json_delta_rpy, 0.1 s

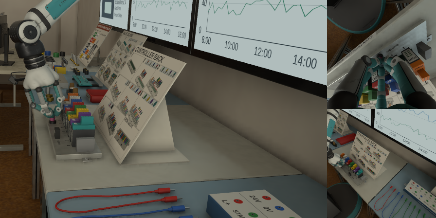R 192 35 830, 32 2 -95, 95 3 32, 11, tips 0 -12 146, 11 -4 147, 8 11 146, -9 12 147, -12 -4 147. Base. Camera 124 -1185 1160, 32 92 -24, 95 -31 9

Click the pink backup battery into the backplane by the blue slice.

{"arm": {"position": {"x": -0.1, "y": 0.0, "z": -1.6}, "grip": 0.00}}
